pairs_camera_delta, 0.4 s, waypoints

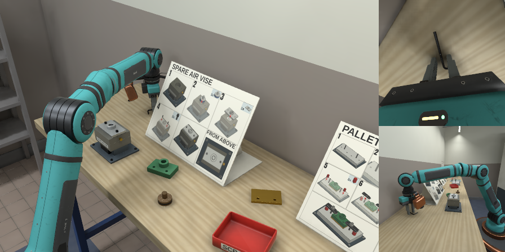R -151 -81 1650, 3 85 52, 21 50 -84, 24. Camera 1678, -3 -85 -52

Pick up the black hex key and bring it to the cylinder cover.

position x=+0 y=+1 z=+1 rotation rx=+0.0 ry=-0.2 rz=+0.4 grip=-24
